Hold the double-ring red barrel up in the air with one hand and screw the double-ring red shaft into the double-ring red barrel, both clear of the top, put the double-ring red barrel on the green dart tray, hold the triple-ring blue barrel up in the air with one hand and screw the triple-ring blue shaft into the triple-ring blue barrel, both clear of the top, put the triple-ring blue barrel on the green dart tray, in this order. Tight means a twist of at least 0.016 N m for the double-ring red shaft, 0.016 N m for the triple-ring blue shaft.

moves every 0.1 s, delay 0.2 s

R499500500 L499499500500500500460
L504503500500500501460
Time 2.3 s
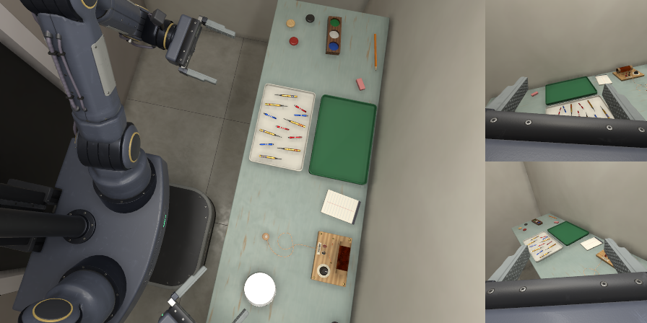C577 R492673224569518571570509430110e414596170 L490675355593510465463524410110e432599341

L510509500500501504460
L520518500501502507500
L530527501501502511500
L536533501501502513460
R500499499 L537533501501502514460
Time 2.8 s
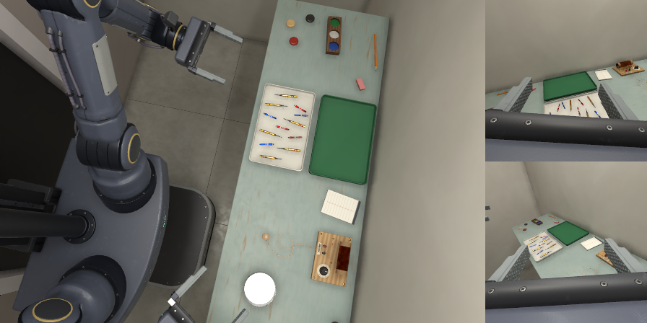C577 R492673224569518571570509430110e414596170 L496681355591517463460521411090e433600343

L537533502502502514460
L537534502502503514460
L537534501501503514500
L537534502501502514500
L536533502502502514500
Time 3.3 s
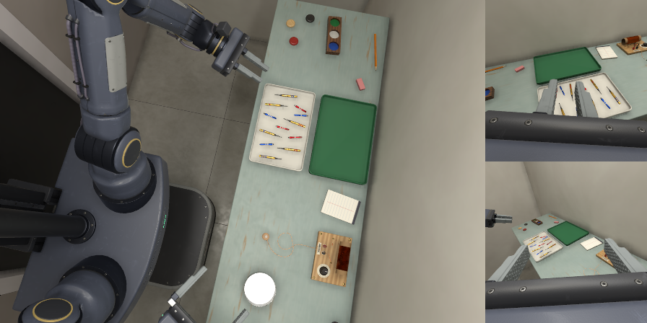C577 R492673224569518571570509430110e414596170 L517699356582540458450512414018e440607351

L536533502502502514500
L531527501502502512500
L522519501501501509500
L512511500
hold
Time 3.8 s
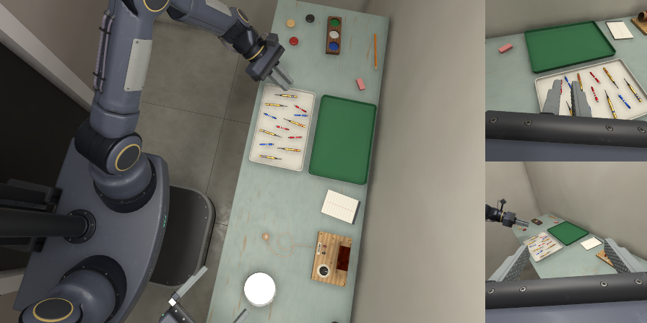C577 R492673224569518571570509429110e414596170 L535716357568559456445501416014e455618357

L499499500501500500500
hold
L499499500500500500500
L500503499
L502509498
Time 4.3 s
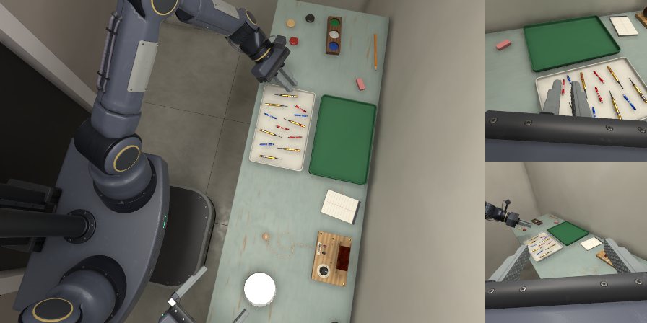C577 R492673224569518571570509430110e414595170 L537718357566561456445500417014e458620357

L506518495500499500500
L510527493500498500500
L511532493
L511533493
L510530493
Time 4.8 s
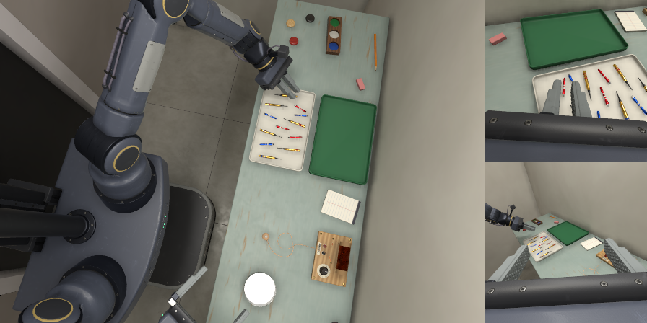C577 R492673224568518571570509430110e414596170 L541727355567561457446500416014e462625360

L507524495
L503517497
L500510499
L499504500
L499501499
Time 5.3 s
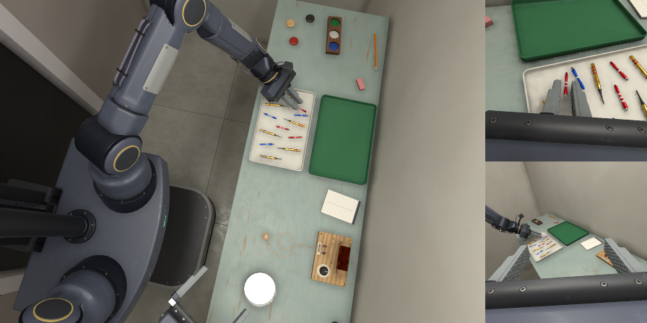C577 R492673224568518571570509430110e414595170 L545741353567561457446500416014e468638364

hold
hold
L499499499500500500486
hold
hold
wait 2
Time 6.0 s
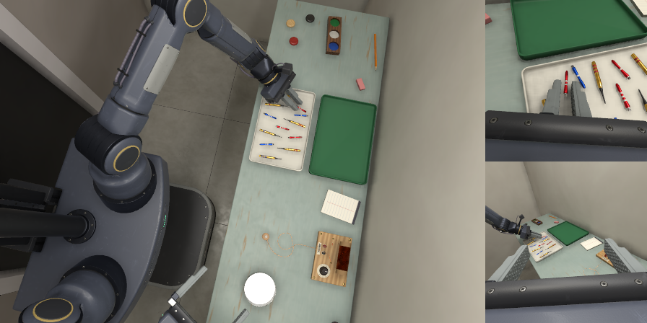C577 R492673224569518571570509430110e414596170 L545742353567561457446500416014e468639365

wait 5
L498498500
L498498499
hold
hold
R499500500500500499460 L499497500
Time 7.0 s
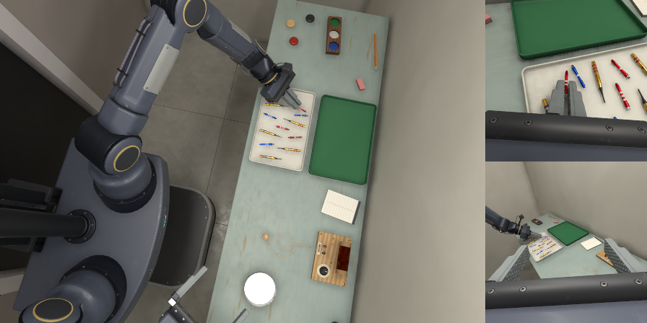C577 R492673224568518571570509430110e414596170 L545742353567561457446500416005e468639365

R500501501499498497460 L499491499499502499500
R502502503497496495460 L498484495498505499500
R505504505495494491460 L494478485498509499500
R506506508494492487460 L490474474497512498500
R507508509494490485460 L486476462496514497500
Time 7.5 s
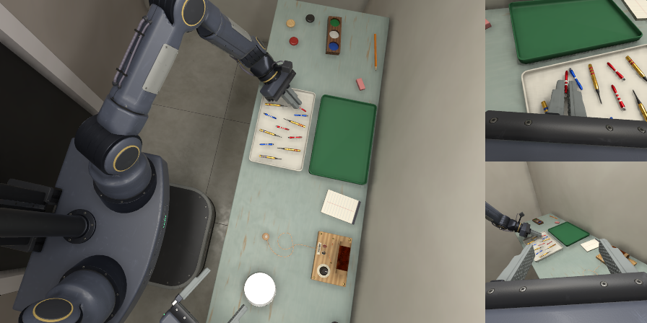C577 R493674225567517572573504431087e416596169 L545739352566560454444499417005e468637364

R508508509493490485460 L483479455495514497500e494488496
R508508509493490485470 L481480451495514498500e494488496
R507507510493490485500 L481481452495514498500e497489494
R507508509493490485500 L481481451495514497500
R507508509493490486500 L481481452495514497500
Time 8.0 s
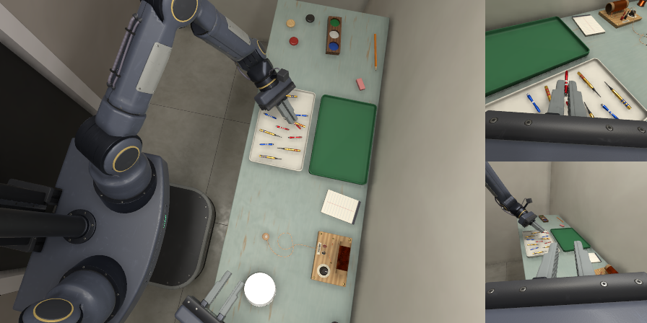C577 R497678230557510581581477446016e432602166 L537727332555553436426497433005e465629361

R507508509493490486500 L481480451496514498500
R507508509492490485500 L481480452496514498500
R507509509492490485500 L481481452495514497500
R507509509493491485500 L481481453495514497500
R508509509493491485500 L481481453496514498500
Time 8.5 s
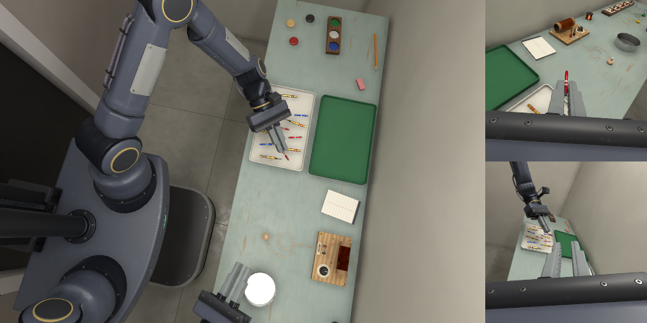C577 R502683235544508590579449466014e444608166 L528717307539546420411495454005e465623356

R508509509493490485500 L480480453496514498500
R507509509493490486500 L480481454495514497500
R507508509493490486500 L481482455495514497500
R507508508493491486500 L483482457496514498500
R507509508493491485500 L484483459496513498500
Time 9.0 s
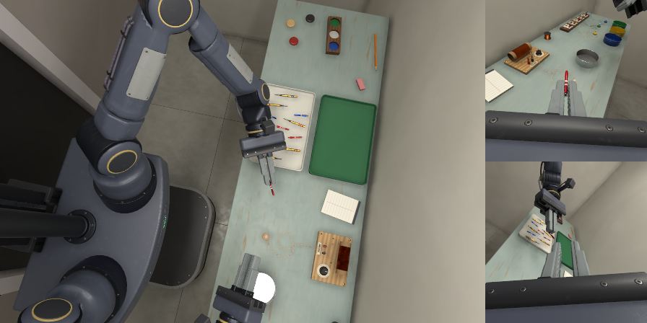C577 R507688241529511595565425488014e453614168 L518707281519537409402497479005e467620351

R507510509493490485500 L490487470496510498500
R507509509492490486500 L495492482497507499500
R506508509492490485500 L498496492
R503507509493491485500
R500507510493491485500
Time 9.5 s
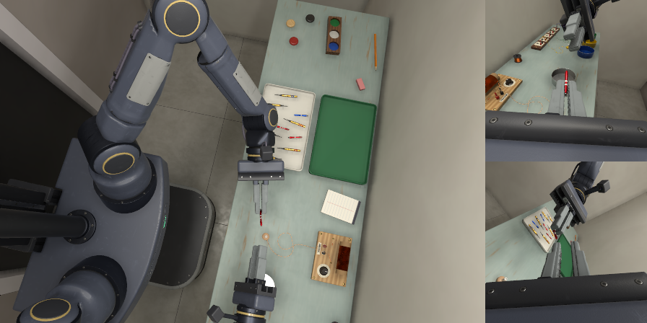C577 R511693245515518597543410510014e460618172 L511700264500530405400500500005e472620347

R498505510493490486500
R498505510493490486500
R498505510493491486500 L499499499
R498503508495493489500e502497511
R498502505496495492500
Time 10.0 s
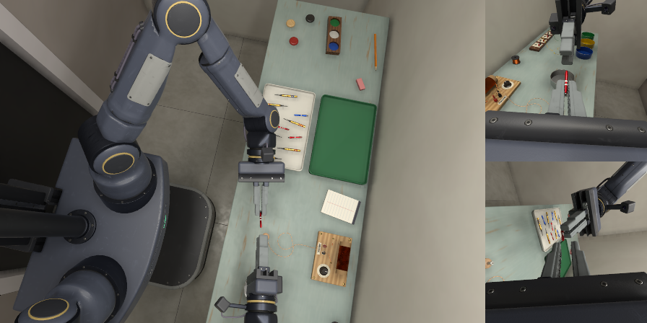C577 R512697251504529596514405528014e463619177 L511700263500530405400499500005e472620347

hold
hold
hold
hold
hold
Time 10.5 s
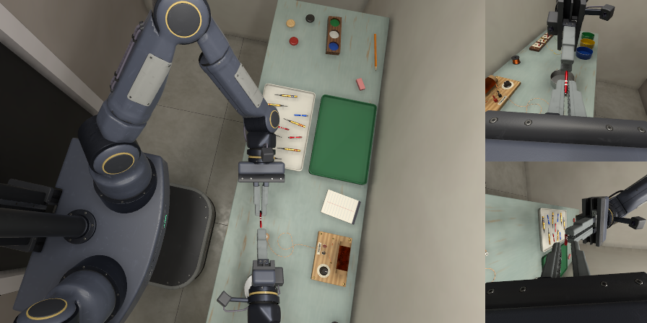C577 R512698253500534594500406534014e464618180 L511700263500530405400499500005e472620347

R498499499
R497498499
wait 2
R499500500
hold
R499501503
R499502507
R500504511
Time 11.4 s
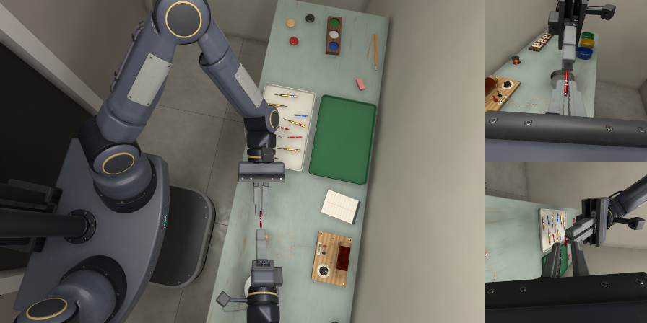C577 R511698253500534594500406534014e464618180 L511700263500530405400499500005e472620347

R500505513
R500505512
R499503509
R499501505
R499500502
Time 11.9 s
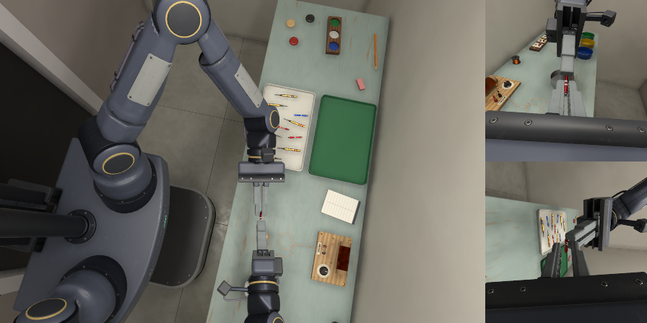C577 R511700259500534594500406534014e466620182 L511700263500530405400499500005e472620347

hold
hold
R498499500500500500486
hold
hold
hold
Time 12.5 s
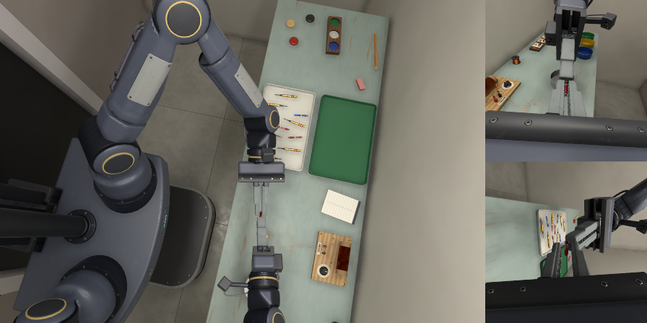C577 R512701261500534594500406534014e467620183 L511700263500530405400499500005e472620347

hold
hold
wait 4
L498500500500500499510
L498500500500500499509
hold
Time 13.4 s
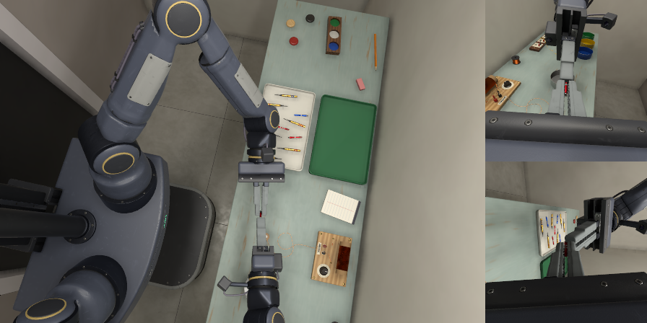C577 R511701261500534594500406534004e467620183 L511700263500530404400499500005e472620347

L499499499
hold
hold
R499499497 L499499502501499501500
R499498494 L500498506501496501500
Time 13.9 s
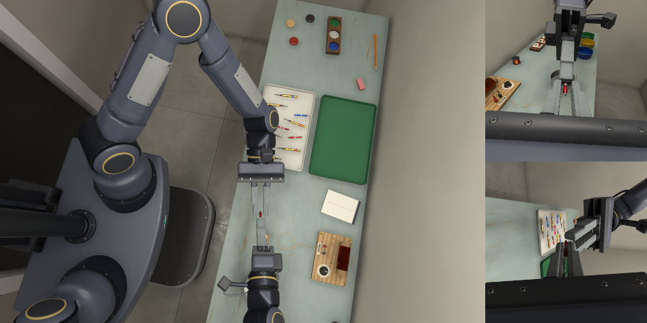C577 R511701261500534594500406534004e467620183 L511700263500530404400500500014e472620347

R499496489 L501498511502491502500
R499493485 L503499517503486502500
R499493484 L505503521504483503500
R499495487 L507509522504483503500
R499497492500496488500 L509513521504483503500
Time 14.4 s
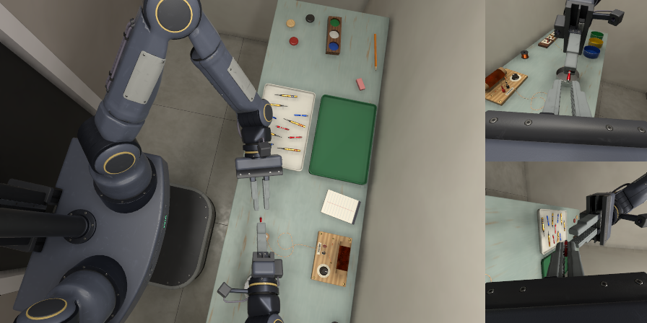C577 R512700257500534594500406534004e465619181 L512700268511532406401498488014e467617347

R499498496500488467500 L511516522504482504500e492503509
R499499499500483453500 L510516522504482504500
R499500500500481449500e501505490 L510517522504483503500
R499500500501480447500 L510517522504483503500
R499500500501481448500 L509517522504483503500
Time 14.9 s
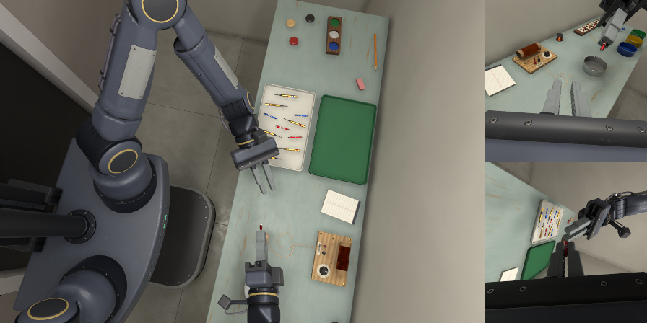C577 R512698253500535594458415532004e463619176 L518707280538541417410493456014e462616351

R499499499500481447500 L509517523504482503500
R499499499500481447500e498506488 L509516523504482503500
R499499499500481447500 L509516524504482504500
R499499499501481447500 L509517524504482504500
R498499499501485459500 L509517523504482503500
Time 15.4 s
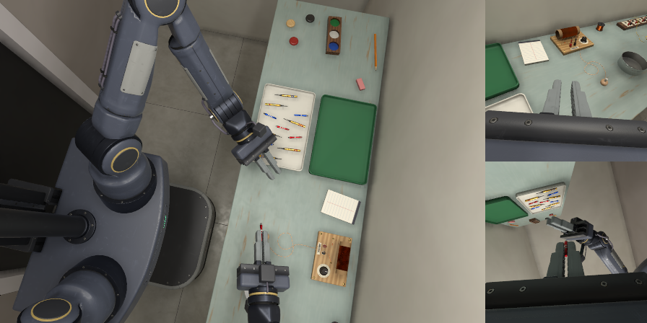C577 R511698253500535594401490504004e463623169 L524716292559549436429493429014e461619355

R499499499500493480500 L509516523504482503500
R499499500 L508516524504482503500
R499499500500500499500 L508516525505483504500
L508516524505483504500
L508516524504482503500
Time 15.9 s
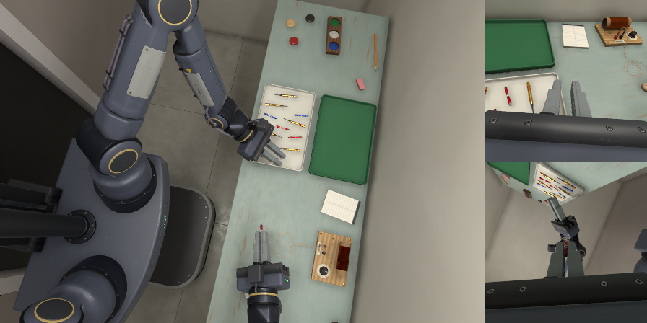C577 R512698253501535594412545484004e463626164 L529726305573557461457495410014e466621353

L506514521503484503500
L503510516503489502500e511506495
L502505510502493501500
L500502504
hold
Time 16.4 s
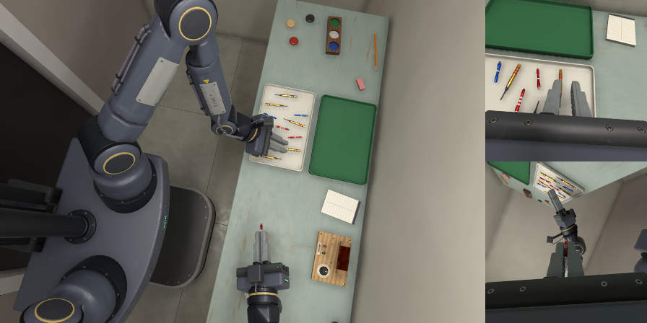C577 R512698253501534594413546484004e463626164 L533734316577563486483499401014e474624348

hold
L503502499500499500500
L508505498
L514508498500498500500e516508490
L517510498e520507483
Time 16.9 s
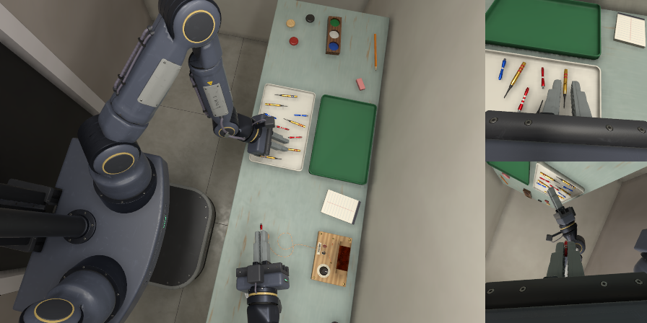C577 R511698253501534594412546484004e463626164 L534736317576564489486500401014e476624348

L514510497
L507509498
R498499500 L502506500
L500503500
L499501500
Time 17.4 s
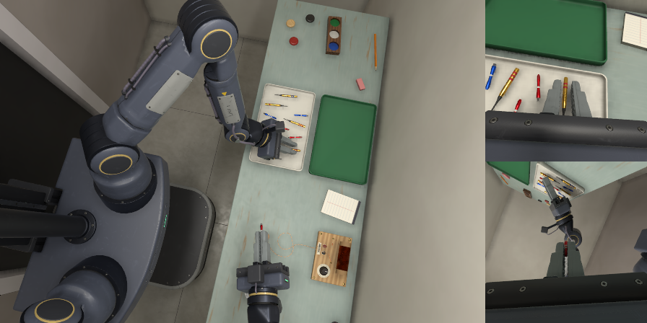C577 R512698253501534594412546484004e463626164 L541741316577564490488499401014e483629343

L499501499
L499500499500500500486
hold
L499499500
hold
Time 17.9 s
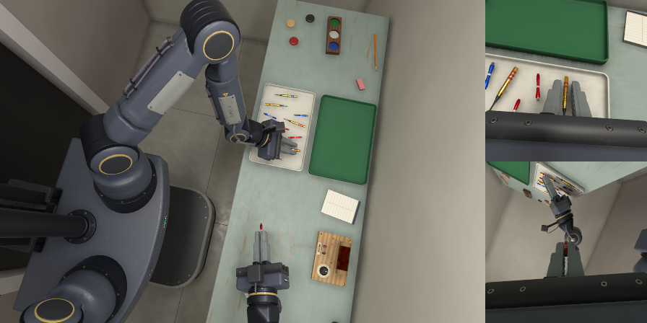C577 R512698253501534594412546484004e463626164 L541742317577564490488500401014e484630343

hold
hold
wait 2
L499495498499503500500
L499490497498506500500
L498484495496511500500
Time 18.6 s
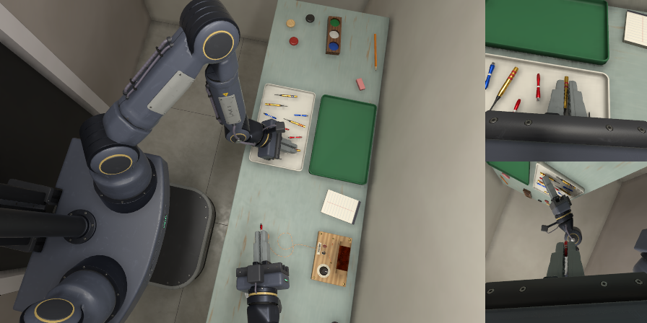C577 R512698253501534594412546484004e463626164 L541742317577564490488500401006e484630343

L496480492494515500500
L493479487494517500500
L490481482494517500500
L488483478494517500500
L487483476493517500500
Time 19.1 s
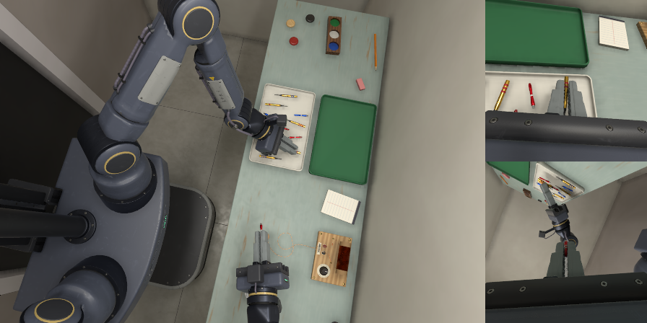C577 R511698253501534594412546484004e463626164 L540734313572562470467492406006e473626351

L486483475493517500500e480508521
L486483475493517500500e488504511
L486483475494517500500e498495498
L485484474494517501500e505490489
L484484474494518501500
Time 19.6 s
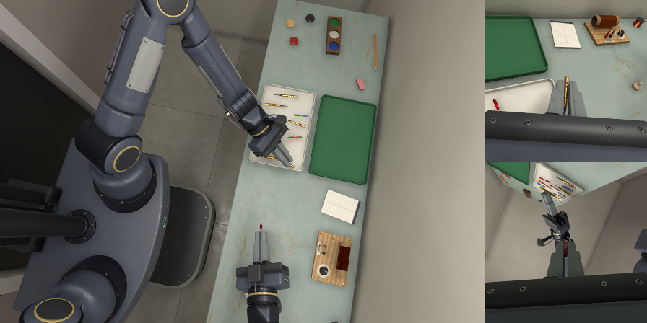C577 R511698253501534594412546484004e463626164 L533725301558557442441482422006e463627361

L484483475493518501500
L484483476493517501500
L484483476494517500500
L484483477494517500500
L484483477494517500500
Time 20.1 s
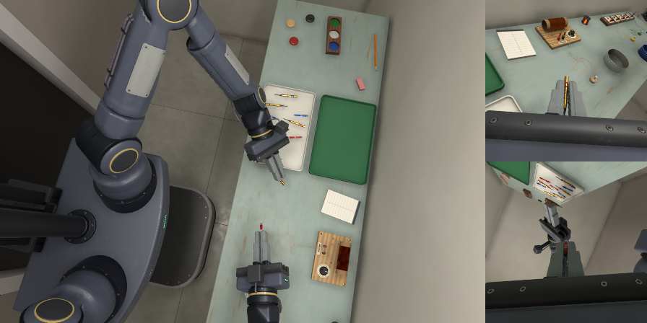C577 R512698253501534594412546484004e463626164 L525717288536550421420473447006e466622354

L484483477494517501500
L484483477493517501500
L484483478493517500500
L486484479494517500500
L488486481494517501500
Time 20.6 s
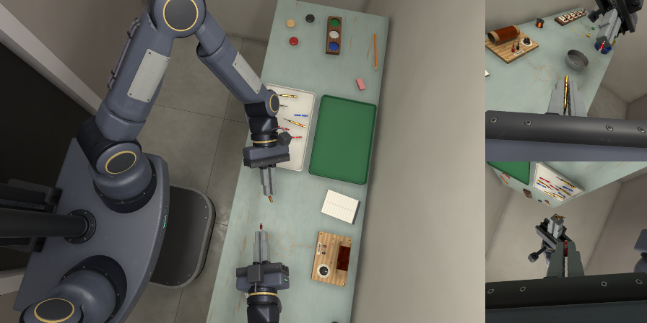C577 R512698253501534594412546484004e463626164 L517708276508541409408468478006e470622350

L490489483494516501500
L494492487495513500500
L496495491497509500500
L498497495498504500500
hold
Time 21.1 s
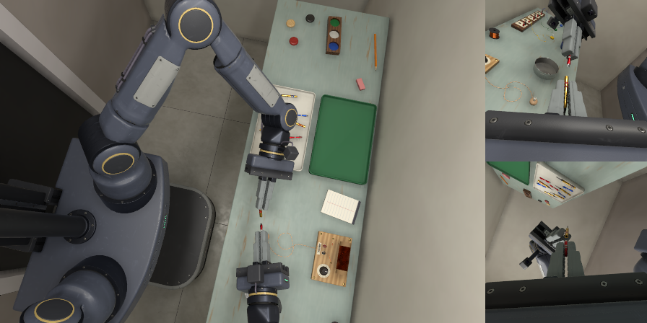C577 R512698253501534594412546484004e463626164 L512702267481531407406466508006e477625347

hold
R498500501
R498500502
R497501503
R497501504
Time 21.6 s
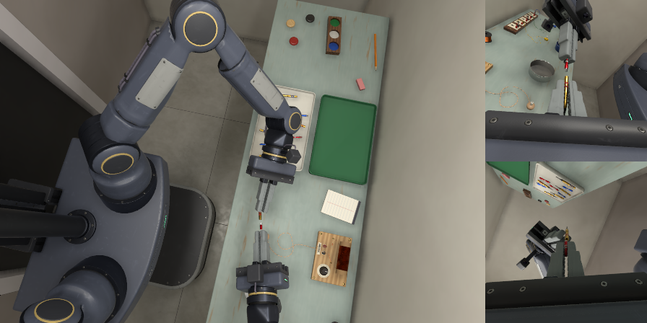C577 R511698253501534594412546484004e463626164 L512701265477529407407466512006e479626346

R498501505
R499501504
R499501503
R499500502500501503500e502499506 L499499499500500499500
R498500501500507522500e502495511 L498499499500499497500
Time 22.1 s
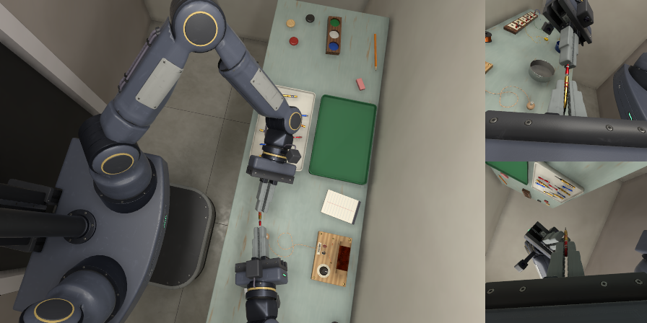C577 R511699256501534594412546484004e464627165 L512701265477529407407466512006e479626346

R498500500500515542500 L498498499500498495500
R498499500500518551500 L499498499500498494500
R499500500499519552500 L499499499500498493500
R499500501499519553500 L499499499499497493500
R498500501499519554500e502492518 L498499499499497493500
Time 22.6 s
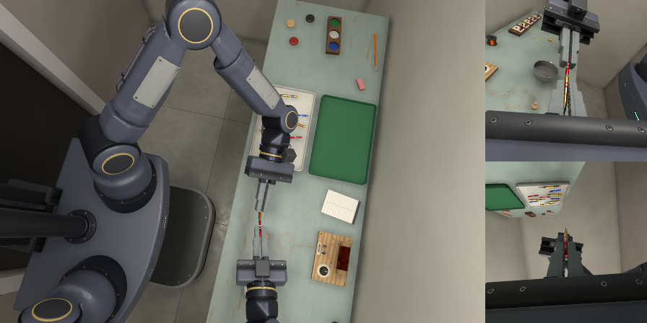C577 R511699256501534594401488505004e464624169 L511701265482531407404473510006e477625347

R498500501500519553500 L499499499500498493500
R498500501500519553500 L499499499500498493500
R498500500500519553500 L499499499500498494500
R498499500499519553500e501495516 L499498499500497494500
R498499500499519553500 L499499499500497493500
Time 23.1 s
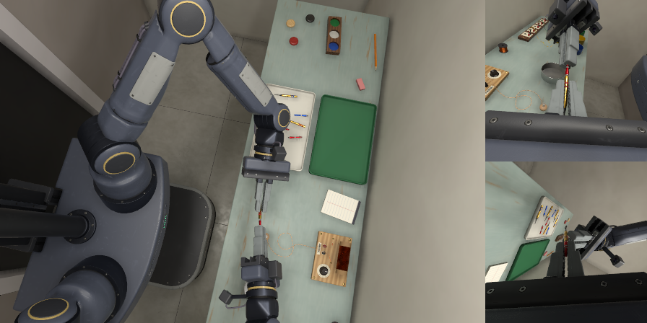C577 R511699256501534594462413532004e465620177 L511701266490533406401486506006e474623349

R498500501500519552500 L499499499500497493500
R499500500500519553500 L499499499500498493500
R498500500500519553500 L499499499499498493500e496503507
R499500500500519552500 L499499499499497494500
R498500501500519552500e502498513 L498499499500497494500
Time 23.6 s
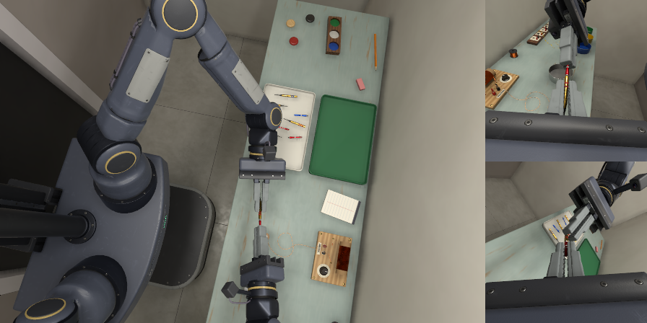C577 R511699256500534594562426527004e465618183 L511701266498534406400498501006e471622350

R498500500500519553500 L499499499500498493500
R498499500499519554500 L499499499500498493500
R498500500499519554500 L499499499500498493500
R498500500500519553500 L499499499500497493500
R498500500500519553500e501499512 L499499499500497494500
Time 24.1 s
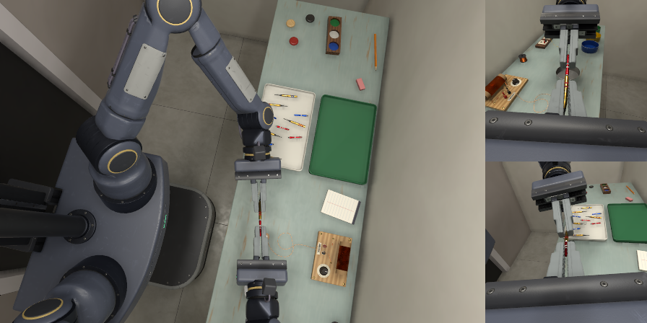C577 R511699256500534594599512495004e465616189 L511701265506533406401510497006e468623353

R498500500499519554500 L499499499500498494500
R498500501499519552500 L499499500500498493500
R498500500500519553500 L499499499500497493500
R498499500500519553500 L499499499499497493500
R499499500500519552500e501500510 L499499499499498493500
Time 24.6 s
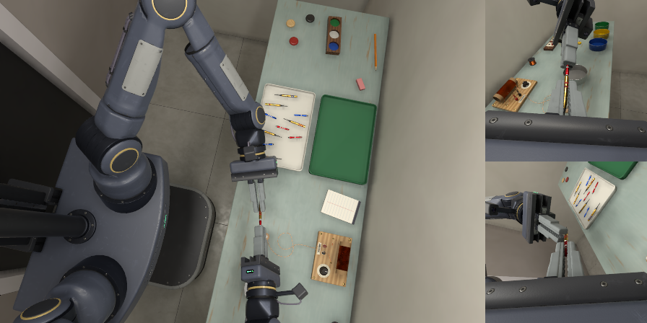C577 R511699256501534594538587468004e465615194 L511701266515532406403522492006e465623356

R499499500499519554500 L499499499500498493500
R498500500499517549500 L498499499500498494500
R498500500500511530500
R498500500500505511500 L499499499500499499500
R499500499500501502500
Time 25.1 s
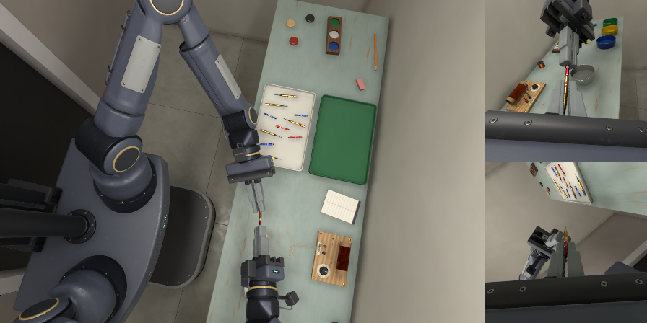C577 R511699256500534594444578472004e465615198 L511701266522529407406533488006e463626359

hold
R499500500500499500510
R498500500499500500509
hold
hold
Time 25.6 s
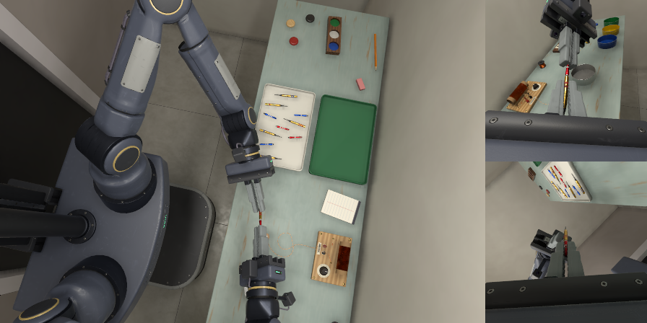C577 R511699256500534594441576473004e466615198 L511701266523530407407533488006e463626360

R500499499500498496500
R500499499501492478500 L499499499500501502500
R499499499501485458500e501501496 L499499499500502505500
R498499499500481449500 L499499499500503507500
R499499499500481448500 L499500500500503507500
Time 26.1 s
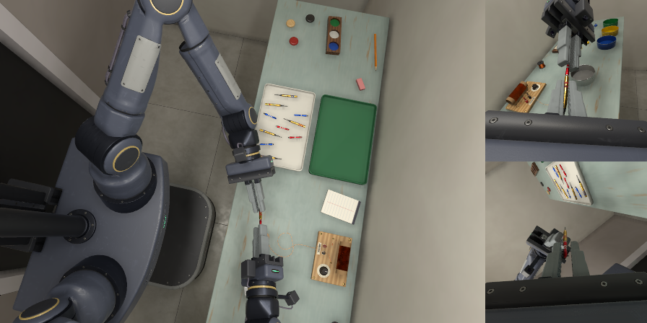C577 R511700256500534594461587469013e465615198 L511701265521530407406531489006e463626359

R499499499501481446500 L499500500500502506500
R499499499501481447500 L499499499500502506500
R499499499500481447500e500501494 L499499499500502507500
R499499499500481448500 L499499499500503507500
R498499500500480447500 L500499500500503506500
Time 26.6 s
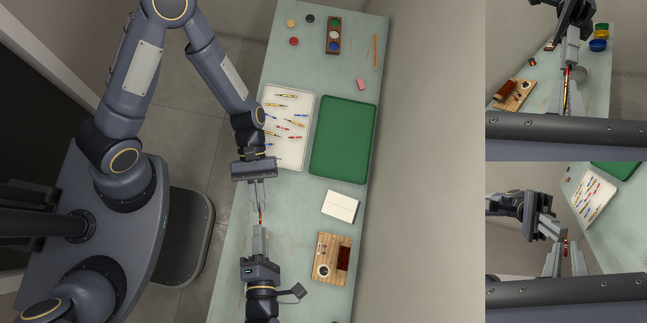C577 R511700256500534594560576472013e465616193 L511701265513532406402519493006e466623356

R499499499501480446500 L499499499500502506500
R499499499501481447500e501503493 L499500499500502506500
R499499499500481448500 L499500500500502506500
R499500500500481447500 L499499500500503507500
R499500499500480446500 L499499499500503507500
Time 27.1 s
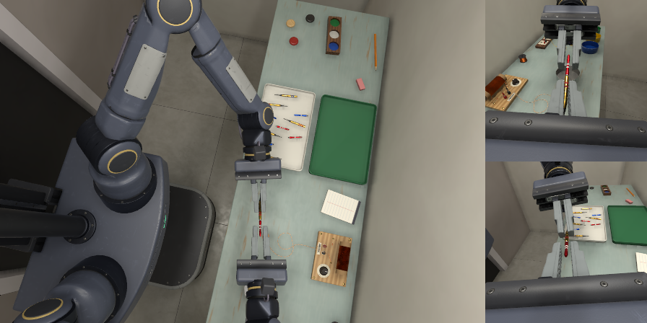C577 R511699256500534594599490503013e465616189 L511701265505533406400507498006e468622353

R499499499501480447500 L499499499500502506500
R499499499501480447500 L499499499500502506500
R498499499500481448500e500503492 L499499499500502506500
R498499499500481447500 L500500499500502506500
R499499500500480446500 L499499500500503507500
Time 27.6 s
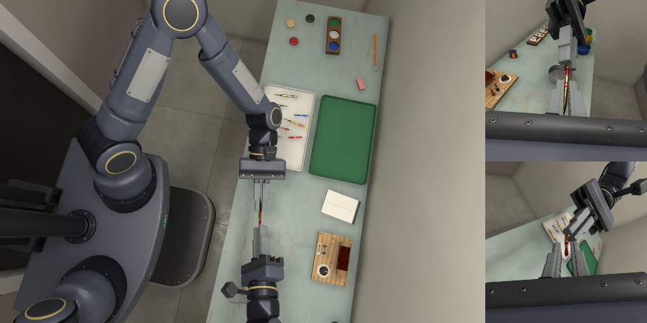C577 R511700256500534594541414531013e465618183 L511701265496533406400495502006e471623351

R499500499501481447500 L499499500500503507500
R499500499501481448500e501505489 L499499499500502506500
R499499499500481447500 L499499499500502506500
R499499500500481447500 L499500500500502507500
R499499499500480446500 L499500499500503507500
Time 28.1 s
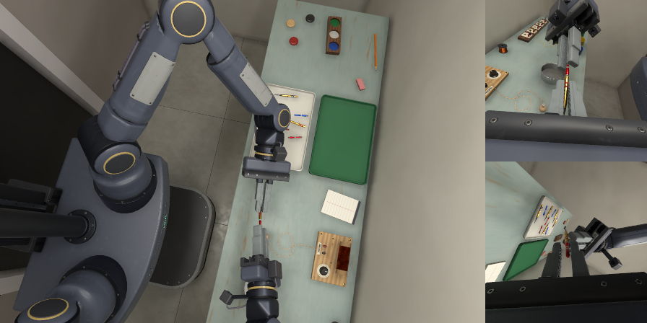C577 R511700256500534594442424528013e465620177 L511701265488532406402483506006e474624349

R499499499500480447500 L499499499500503506500
R499499500501481447500e500508488 L499499499500502506500
R498500500501481447500 L499499499500502506500
R498500500500482451500 L499500500500502506500
R499499499500489469500
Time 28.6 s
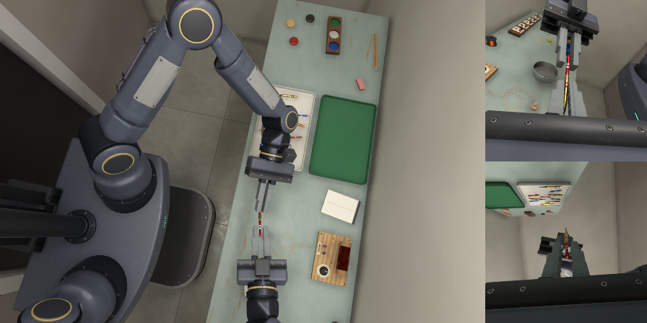C577 R511699256500534594401510497013e464624170 L511701265480530407405471511006e477625347

R499499499500496488500 L499499499500501501500
hold
R499499500500500500487
L499499500
hold
